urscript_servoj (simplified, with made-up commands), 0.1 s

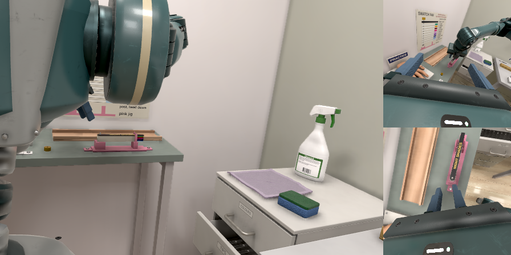R joints 100 25 -108 97 -105 94 130, 507 -162 110, 25 -41 -87, -85 -52 0, 26. L joints 18 21 5 136 -106 77 -13, 416 115 273, 53 -83 -18, -84 -54 4, 110. Torso joints 347. Camera -452 -138 318, 91 -34 -22, -32 -94 13
right: servoj([1.7383, 0.4327, -1.8778, 1.6908, -1.8321, 1.6480, 2.2727])
right: rq_move(195)
left: servoj([0.3208, 0.3663, 0.0906, 2.3820, -1.8572, 1.3366, -0.2265])
left: rq_move(0)
set_torso([0.347])

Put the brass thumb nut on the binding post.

right: servoj([1.7259, 0.4512, -1.8436, 1.7039, -1.8111, 1.5797, 2.1473])
left: servoj([0.3209, 0.3661, 0.0900, 2.3821, -1.8580, 1.3366, -0.2260])
